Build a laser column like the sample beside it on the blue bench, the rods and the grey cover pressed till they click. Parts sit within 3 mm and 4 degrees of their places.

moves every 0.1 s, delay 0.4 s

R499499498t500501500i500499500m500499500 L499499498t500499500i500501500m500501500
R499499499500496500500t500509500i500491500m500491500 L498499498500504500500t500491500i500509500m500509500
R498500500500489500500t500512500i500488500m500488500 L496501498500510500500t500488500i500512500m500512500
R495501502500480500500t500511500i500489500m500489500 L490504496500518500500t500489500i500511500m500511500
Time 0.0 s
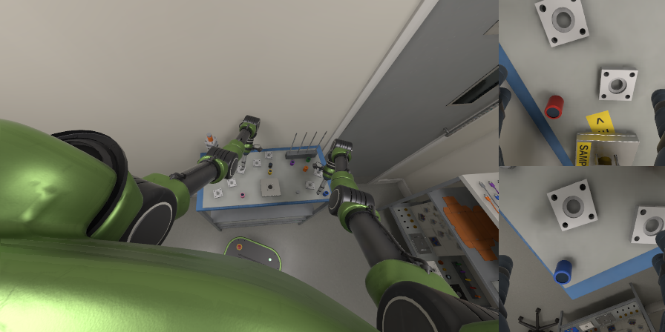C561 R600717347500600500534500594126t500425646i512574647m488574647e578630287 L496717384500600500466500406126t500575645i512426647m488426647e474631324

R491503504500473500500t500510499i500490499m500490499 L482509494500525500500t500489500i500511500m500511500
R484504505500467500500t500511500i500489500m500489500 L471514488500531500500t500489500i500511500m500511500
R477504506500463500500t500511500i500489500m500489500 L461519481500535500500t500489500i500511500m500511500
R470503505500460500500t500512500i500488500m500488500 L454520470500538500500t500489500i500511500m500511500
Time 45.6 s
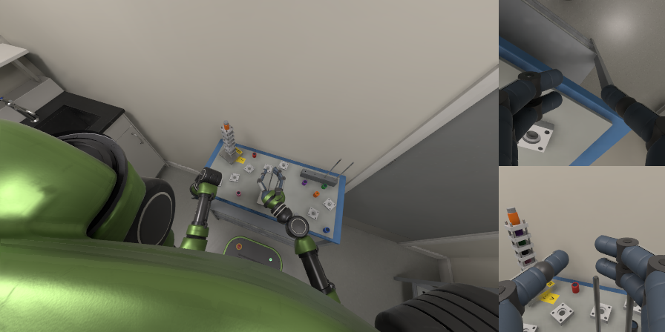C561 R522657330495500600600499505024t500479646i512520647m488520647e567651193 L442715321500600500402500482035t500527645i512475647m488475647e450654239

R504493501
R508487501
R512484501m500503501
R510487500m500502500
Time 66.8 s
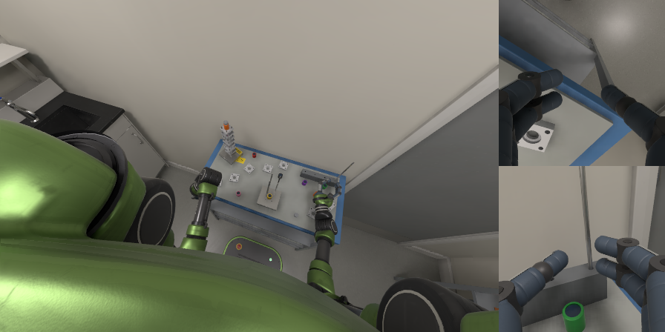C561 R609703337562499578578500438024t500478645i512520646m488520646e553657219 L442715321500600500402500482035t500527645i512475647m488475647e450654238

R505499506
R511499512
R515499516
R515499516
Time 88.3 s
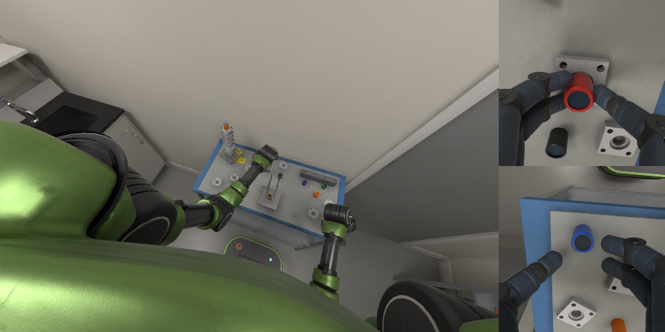C561 R597710282500600500402500517035t500473645i512526646m488525647e548655205 L527719371500600500539500592017t500517645i512483646m488483646e469653285

hold
hold
hold
L499500500
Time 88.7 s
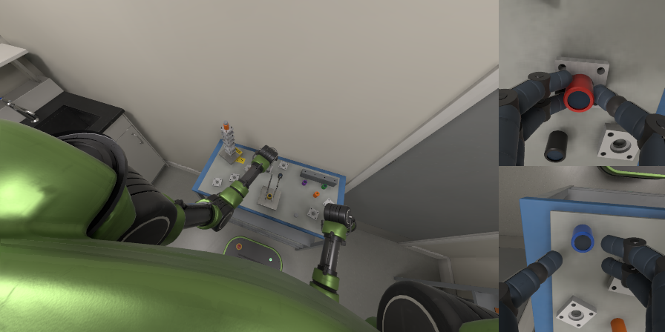C561 R597710282500600500402500517035t500473645i512526646m488525647e548655205 L527719371500600500539500592017t500517645i512483646m488483646e469653286

hold
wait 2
L499500499t500497499i500503499m500503499
Lt500501500i500501500m500501500
Lt500502500i500498500m500499500
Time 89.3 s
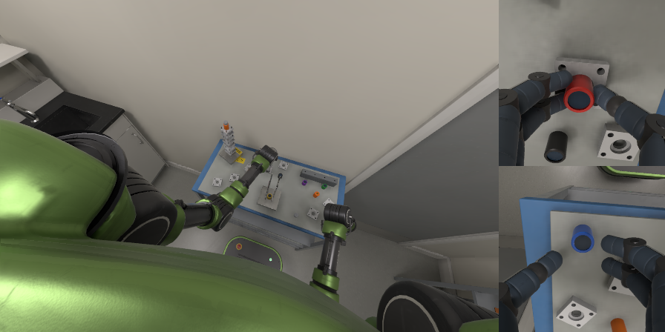C561 R597710282500600500402500517035t500473645i512526646m488525647e548655205 L527719371500600500539500592017t500517645i512483646m488483646e469653286

Lt500503500i500497500m500497500
Lt500503500i500496500m500495500
Lt500508500i500492500m500491500
Lt500518500i500484500m500484500
Lt500523500i500483500m500484500
Lt500514500m500487500
Lt500505500i500493500
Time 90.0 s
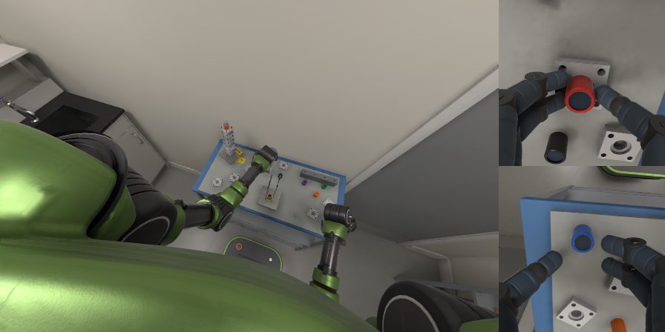C561 R597710282500600500402500517035t500473645i512526646m488525647e548655205 L527720371500600500539500592024t500521645i512479646m488479646e469653286

hold
hold
L498503500500499500500
L495509500
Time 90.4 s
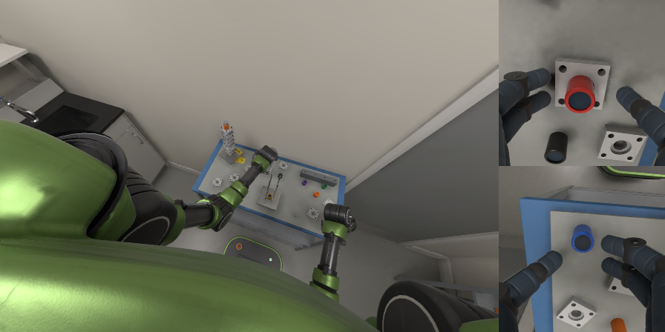C561 R597710282500600500402500517035t500473645i512526646m488525647e548655205 L527720371500600500539500592060t500541645i512464646m488464646e469653286

L494512500500498500500
L495509500
hold
L498501499
Lm500500501
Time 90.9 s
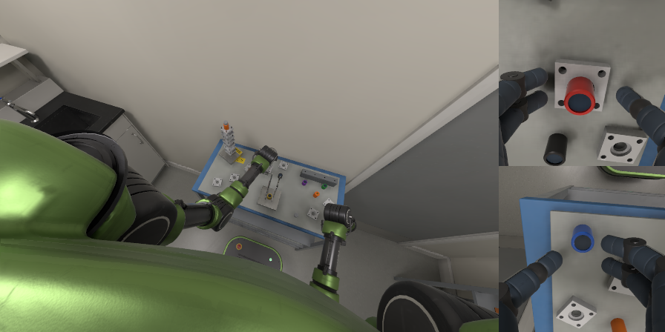C561 R597710282500600500402500517035t500473645i512526646m488525647e548655205 L527721371500600500538500592063t500541645i512461646m488461646e469653286

Lt500499501i500500501
Lt500496501i500504501m500504501
Lt500495500i500505500m500505500
L499502499t500495500
Lt500495500i500505500m500505500
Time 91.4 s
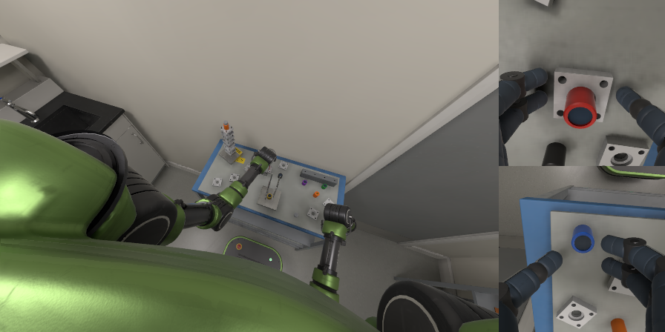C561 R597710282500600500402500517035t500473645i512526646m488525647e548655205 L526723372500600500537500593062t500541645i512461646m488461646e469653286

Lt500495500i500505500m500505500
Lt500495500i500505500m500505500
Lt500495500i500505500m500505500
Lt500495500i500505500m500505500
Lt500499500i500499500m500501500
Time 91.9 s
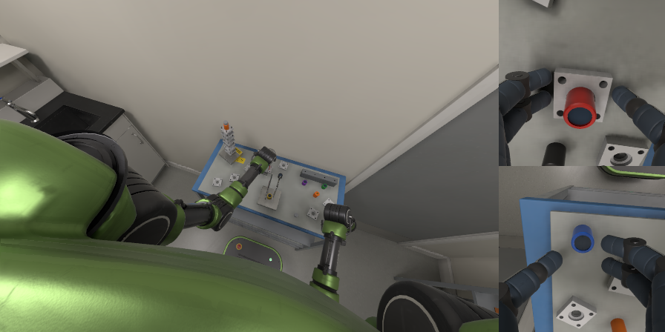C561 R597710282500600500402500517035t500473645i512526646m488525647e548655205 L526723372500600500537500593054t500537646i512465646m488464646e469653286

Lt500496499i500502500m500502500
Lt500493498i500505499m500504499
Lt500490498i500507499m500507499
L499500498t500491498
L499491497i500508499m500507499
L499479495
L499462492
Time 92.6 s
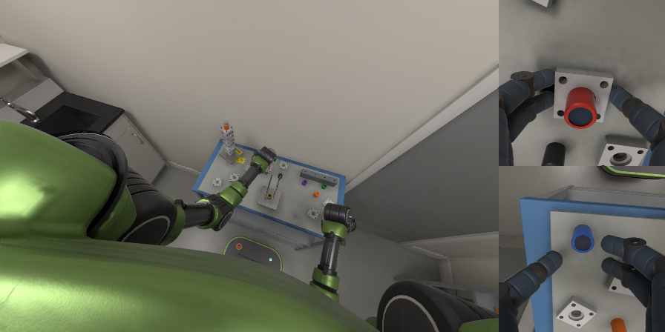C561 R597710282500600500402500517035t500473645i512526646m488525647e548655205 L526723372500600500537500593046t500532645i512469647m488468646e469653286

L500450487
L500441483
L502436480500499500500
L504433479
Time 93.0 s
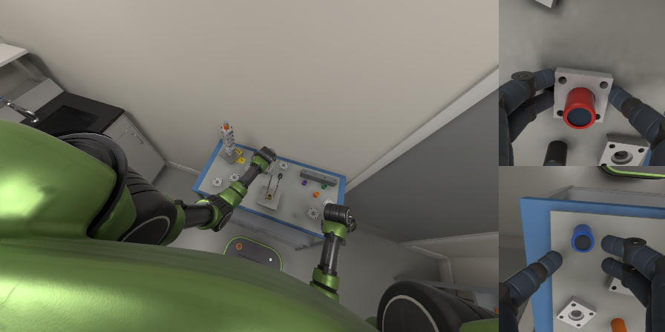C561 R597710282500600500402500517035t500473645i512526646m488525647e548655205 L525721371500600500537500593045t500532645i512469647m488469646e469653285

L505433478
L506432478500499500500
L507433477
L506433474499499500500
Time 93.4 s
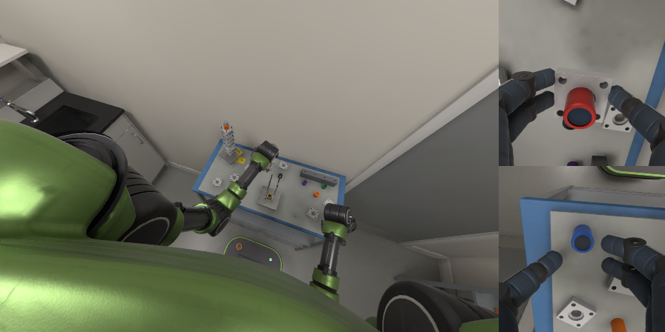C561 R597710282500600500402500517035t500473645i512526646m488525647e548655205 L526703367500600500537500593045t500532645i512469647m488469646e467654282

L505435470499499500500
L503438464
L501443459499499500500
L498452452
